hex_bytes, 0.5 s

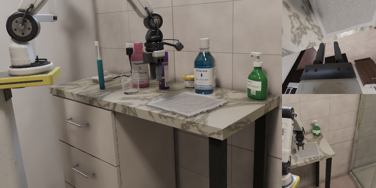R 39 207 1018, 0 100 -1, 50 -1 -86, 26. Camera 1165, -2 25 97, 100 7 0

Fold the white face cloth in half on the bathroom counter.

ABC686A3281380563F9FC
